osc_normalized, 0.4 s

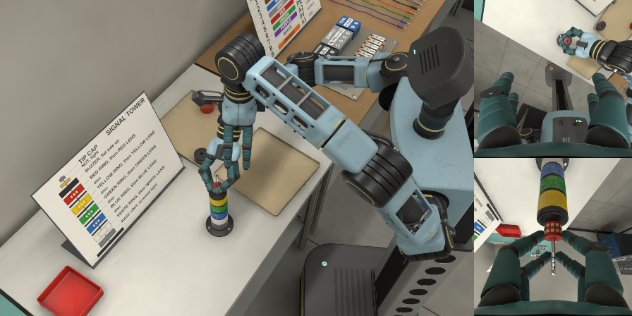R 535 43 228, 18 62 -76, -96 28 0, 20, tips 19 -18 131, 19 18 132, -19 11 129, -19 -9 129. L 469 100 515, 0 0 -100, 0 -100 0, 112, tips 19 66 131, 19 -66 131, -19 -66 131, -19 66 131. Base. Camera 421 740 1331, 5 -58 -81, -100 -9 0

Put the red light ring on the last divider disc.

[0.004, -0.003, -0.007, 0.000, 0.000, 0.000, 0.91, 0.000, 0.000, 0.000, 0.000, 0.000, 0.000, 0.000, 0.000, 0.000, 0.000, 0.000, 0.000, 0.000, 0.000, 0.000, 0.000, 0.000, 0.000, -1.00, 0.000, 0.000, 0.000, 0.000, 0.000, 0.000, 0.000, 0.000, 0.000, 0.000, 0.000, 0.000, 0.000, 0.000, 0.000]
